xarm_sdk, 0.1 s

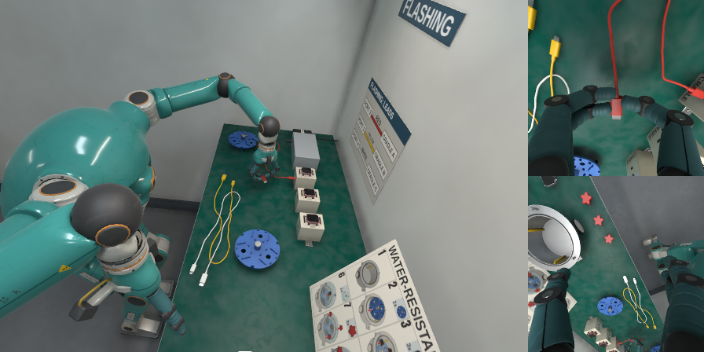R 337 -428 277, -1 0 -100, -90 43 0, 126, tips 0 -75 146, 12 74 147, -12 74 147. L 538 174 60, 0 0 -100, 94 35 -1, 8, tips 0 15 129, 12 -8 129, -12 -12 130. Base. Camera 499 -629 769, 4 76 -65, 99 3 10
right.set_servo_cartesian([337.4, -427.6, 277.4, 179.8, -0.4, -115.5])
right.set_gripper_position(850)
right.move_thumb(0.0, -74.9, 145.6)
right.move_index(11.5, 73.7, 146.7)
right.move_middle(-11.5, 73.6, 146.7)
left.set_servo_cartesian([538.1, 173.6, 59.6, -179.6, 0.1, 110.5])
left.set_gripper_position(53)
left.move_thumb(0.0, 15.0, 128.8)
left.move_index(11.5, -7.9, 129.4)
left.move_middle(-11.5, -12.3, 130.3)
base.move(0.0, 0.0, 0.0)

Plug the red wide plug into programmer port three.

right.set_servo_cartesian([337.7, -427.6, 277.3, 179.8, -0.4, -115.5])
right.move_index(11.5, 73.6, 146.8)
left.set_servo_cartesian([547.2, 201.4, 59.6, -180.1, 0.2, 119.5])
left.set_gripper_position(0)
left.move_thumb(0.0, 3.0, 121.5)
left.move_index(11.5, 0.3, 124.9)
left.move_middle(-11.5, -1.5, 124.8)
base.move(-0.1, 0.0, 0.0)
